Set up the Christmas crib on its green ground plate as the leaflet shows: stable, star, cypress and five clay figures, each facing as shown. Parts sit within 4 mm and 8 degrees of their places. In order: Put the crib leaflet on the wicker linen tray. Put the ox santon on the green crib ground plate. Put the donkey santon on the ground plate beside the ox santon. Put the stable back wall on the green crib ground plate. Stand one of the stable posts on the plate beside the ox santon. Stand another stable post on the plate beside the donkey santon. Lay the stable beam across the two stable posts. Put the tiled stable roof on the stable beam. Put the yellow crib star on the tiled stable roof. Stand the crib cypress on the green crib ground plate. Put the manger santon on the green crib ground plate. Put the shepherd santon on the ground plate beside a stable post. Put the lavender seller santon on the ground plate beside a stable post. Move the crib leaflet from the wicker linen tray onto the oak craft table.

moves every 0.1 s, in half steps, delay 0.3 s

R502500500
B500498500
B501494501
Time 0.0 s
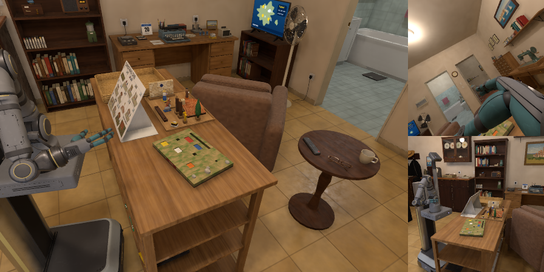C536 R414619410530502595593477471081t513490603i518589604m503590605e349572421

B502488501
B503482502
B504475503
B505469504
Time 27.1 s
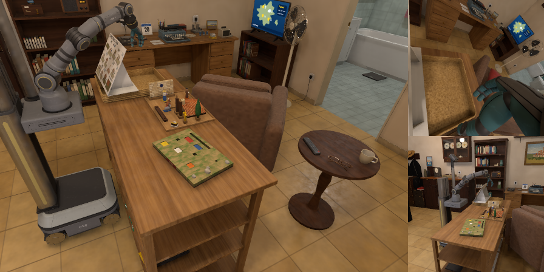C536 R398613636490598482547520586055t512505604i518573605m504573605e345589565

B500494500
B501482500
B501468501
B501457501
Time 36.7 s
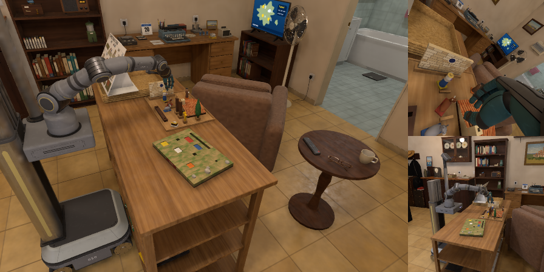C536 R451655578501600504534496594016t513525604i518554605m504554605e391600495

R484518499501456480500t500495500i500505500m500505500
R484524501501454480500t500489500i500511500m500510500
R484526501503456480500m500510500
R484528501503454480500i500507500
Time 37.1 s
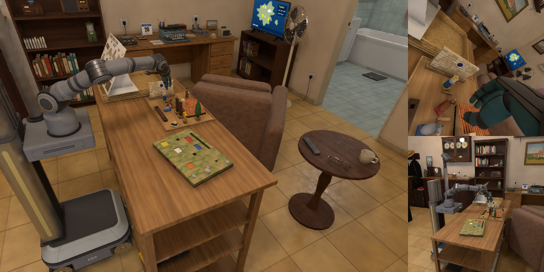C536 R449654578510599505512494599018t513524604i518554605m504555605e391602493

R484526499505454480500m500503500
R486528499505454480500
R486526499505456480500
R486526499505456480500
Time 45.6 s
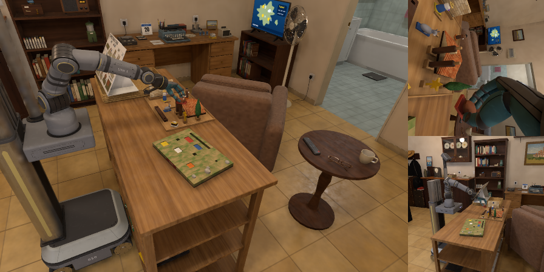C536 R473647525559579483543488589018t513523605i518553605m503553605e370583477

R535552416502550494500
R533566424500550494500
R530578434498548494500
R525582448496542492500
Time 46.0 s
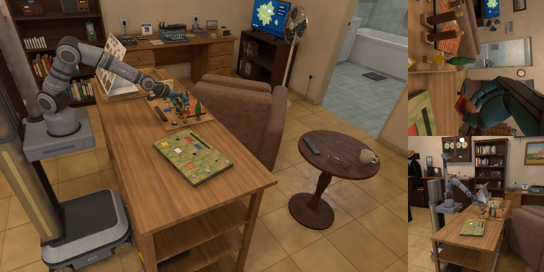C536 R478653511553579468566485574018t513523605i518553605m503553605e371580491

R518580463496536494500
R511570477496528494500
R507556490496522496500
R504538496
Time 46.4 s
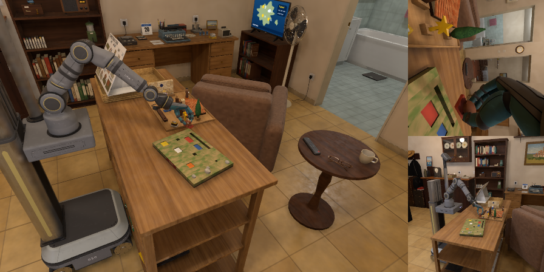C536 R482665500545578456582483554018t513523605i518553605m503553605e377586507

hold
hold
R500504500500502500500
hold
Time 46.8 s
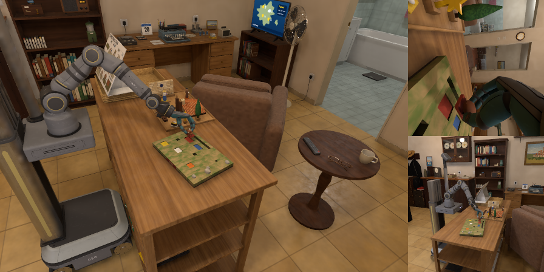C536 R484674496540576449588482543018t513523605i518553605m503553605e381594518

hold
hold
hold
hold
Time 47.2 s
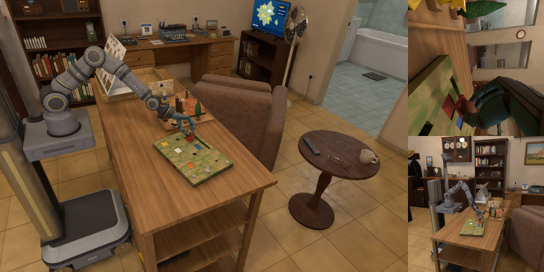C536 R484675496540576449589482542018t513523605i518553605m503553605e381596519

hold
R500500500
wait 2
R496508500494494492500
R492514502487490487500
R492520502487490487500
R494522500
R498520500
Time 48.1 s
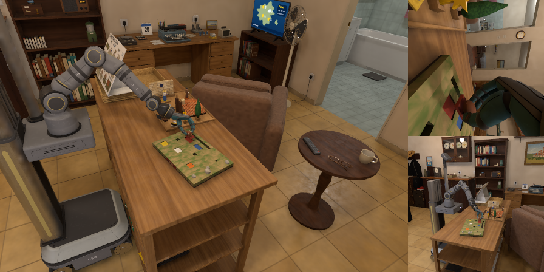C536 R484676497542574448588481543018t513523605i518553605m503553605e381596520

R500518500
hold
R498506500
R494502500
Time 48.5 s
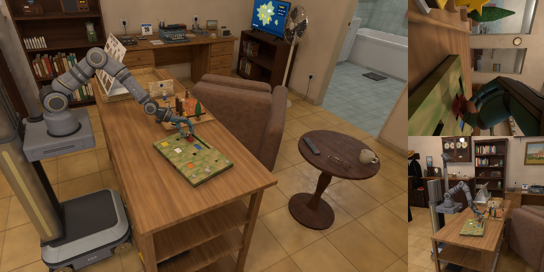C536 R483679497547570446586479547018t513523605i518553605m503553605e382598522

R490500503500500502500
R494502502503500512500t501504499i499497499
R502504500503500524500
R508506500504500534500
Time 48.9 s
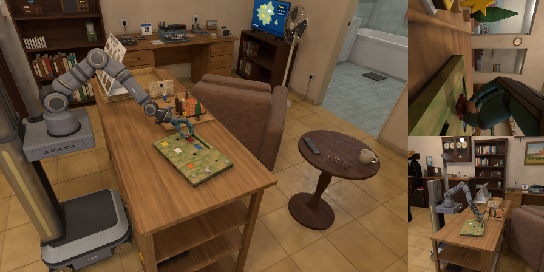C536 R483681497547570446586479547018t513523605i518553605m503553605e382599522

R510506497504500538500
R508504498504500528500
R506502498
hold
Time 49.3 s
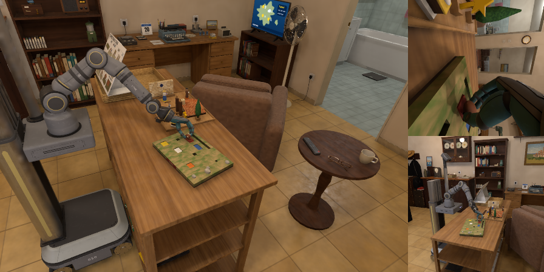C536 R483681497538576447588489547018t513523604i517554605m503553606e383598520

hold
hold
hold
Rt500502500i500499500m500499500
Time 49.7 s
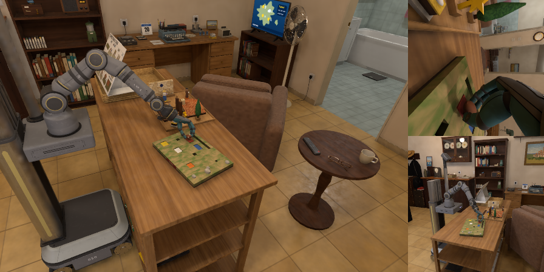C536 R483682497531580448588496547018t513523604i517553605m503553605e384597515

Rt499500500i500500501m500500501
Rt500499500i500501500m500501500
Rt500498500i500502500m500502500
Rt500498499i500503499m500503499
Rt500497500i500503500m500503500
Rt500495500i500507500m500508500
Rt500497500m500506500
hold
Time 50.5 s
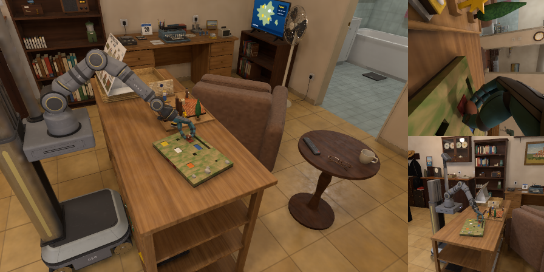C536 R483682497531580448588496547023t512520604i517556605m503556605e384597515

hold
hold
hold
R495488508
R489474519500496500500
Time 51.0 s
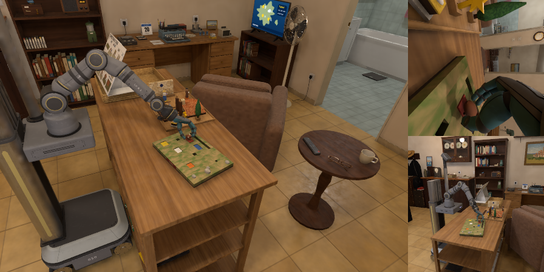C536 R483682497531580448588496547033t512517604i517562605m503562605e384597515

R476460536498484500500
R465454548496472500500t500498501i500501500m500502500
R454458561496462498500
R446466569496456498500
R442476572496452498500
